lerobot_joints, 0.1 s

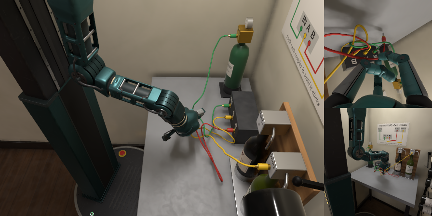R joints 2 -14 99 10 -61 -104, 365 114 873, 21 74 -64, -39 67 64, 15, tips 0 29 104, 8 5 147, -8 4 146. Torso joints 828. Base. Camera 458 -485 1636, -23 61 -76, 95 33 -3
{"j1.pos": 2.5, "j2.pos": -14.0, "j3.pos": 98.9, "j4.pos": 10.2, "j5.pos": -61.1, "j6.pos": -103.7, "grip.pos": 10, "thumb_x.pos": 0.0, "thumb_y.pos": 28.7, "thumb_z.pos": 104.2, "index_x.pos": 8.3, "index_y.pos": 4.8, "index_z.pos": 147.0, "middle_x.pos": -7.6, "middle_y.pos": 4.4, "middle_z.pos": 146.3, "t1.pos": 828.5, "forward.pos": 0.0, "left.pos": 0.0, "turn_left.pos": 0.0}

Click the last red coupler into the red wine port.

{"j1.pos": 6.5, "j2.pos": -12.0, "j3.pos": 103.6, "j4.pos": 10.1, "j5.pos": -74.4, "j6.pos": -107.7, "grip.pos": 8, "thumb_x.pos": 0.0, "thumb_y.pos": 29.5, "thumb_z.pos": 105.9, "index_x.pos": -4.8, "index_y.pos": -2.7, "index_z.pos": 137.6, "middle_x.pos": 5.2, "middle_y.pos": -2.9, "middle_z.pos": 137.0, "t1.pos": 828.5, "forward.pos": 0.0, "left.pos": 0.0, "turn_left.pos": 0.0}
